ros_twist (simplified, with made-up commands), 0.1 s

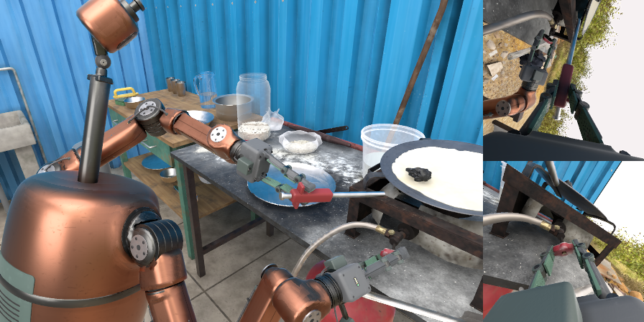R 408 -750 874, 89 -46 -2, -31 -62 72, 45. L 350 -552 1021, -19 -96 -21, 3 -22 98, 25. Camera -231 -783 1403, 74 51 -44, 55 -84 -4

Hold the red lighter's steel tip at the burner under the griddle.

right_twist: {linear: {x: 0.000, y: 0.000, z: 0.000}, angular: {x: 0.00, y: 0.00, z: 0.00}}
right_gripper: {position: 0.035}
left_twist: {linear: {x: 0.000, y: 0.000, z: 0.000}, angular: {x: 0.00, y: 0.00, z: 0.00}}
left_gripper: {position: 0.001}
